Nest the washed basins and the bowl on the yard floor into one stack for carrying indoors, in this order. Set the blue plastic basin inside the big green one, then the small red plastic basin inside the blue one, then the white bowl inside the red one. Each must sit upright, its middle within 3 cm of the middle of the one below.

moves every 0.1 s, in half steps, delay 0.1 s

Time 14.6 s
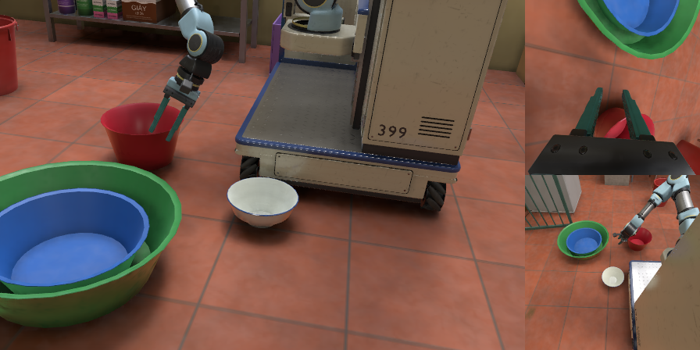C529 R441631537456588484410457512036e442522613

R508500576493536495500
R509502577492536494503
R508506576493534492500e521514572
R506510574495534494500
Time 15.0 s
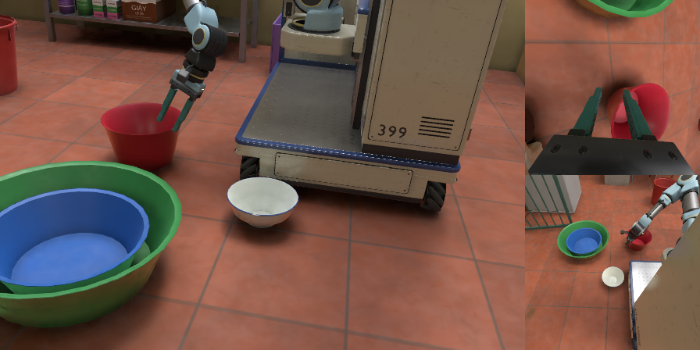C529 R443631553456590491415463538039e445524627

R508514567495534494500
R507514560496530495500
R506512543497520497500
R504508526497512497500
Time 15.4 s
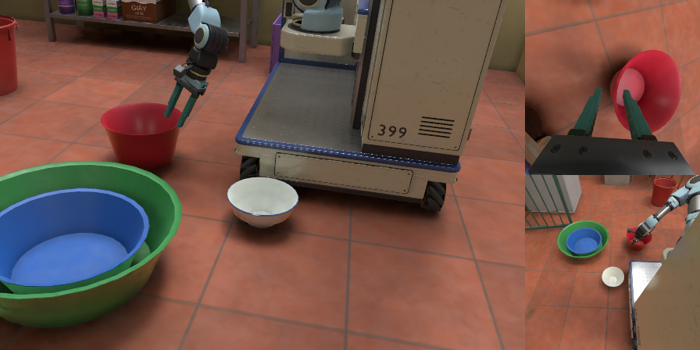C529 R444634567459591497425468558039e449528640

R502504511499506498500
hold
hold
hold
R493506501
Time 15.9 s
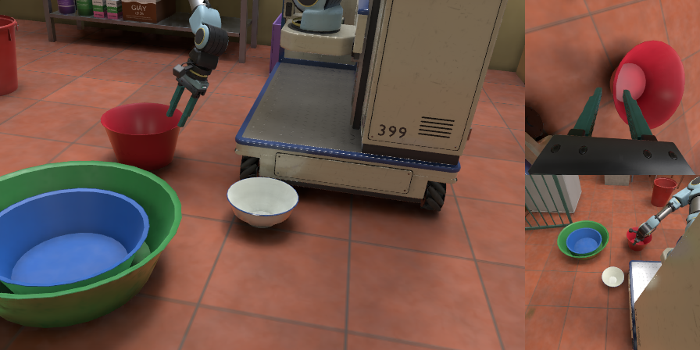C529 R445635569460591498427469561039e451529643

R489516502
R480534501
R473548502e495542507
R470554502
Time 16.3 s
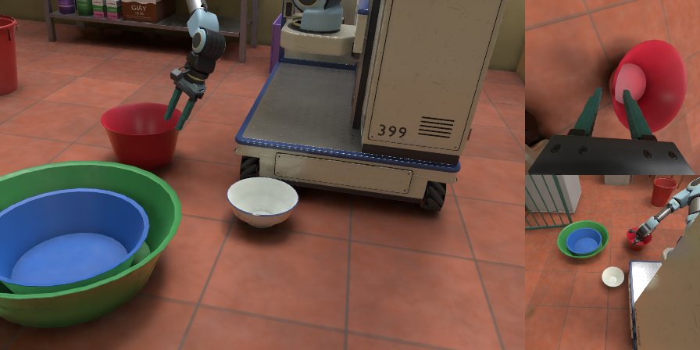C529 R442639570460591498427469561039e450532643

R474552501
R482538500
R489524499
R494510500
